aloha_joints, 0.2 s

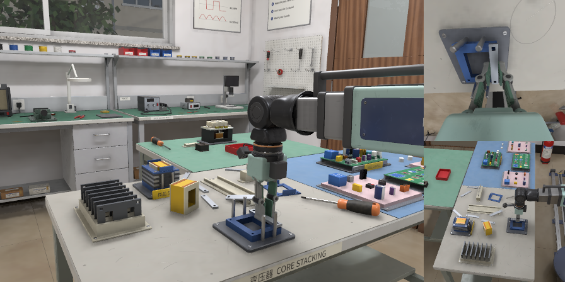R joints -2 86 36 36 0 -86 2, 581 17 40, 0 0 -100, 0 -100 0, 15. Torso joints 611. Base. Camera 25 510 343, 83 -52 -19, -53 -85 2
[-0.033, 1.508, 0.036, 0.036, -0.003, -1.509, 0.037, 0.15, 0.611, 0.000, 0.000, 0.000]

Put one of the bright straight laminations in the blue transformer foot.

[-0.033, 1.505, 0.036, 0.036, -0.003, -1.505, 0.037, 0.09, 0.611, 0.000, 0.000, 0.000]
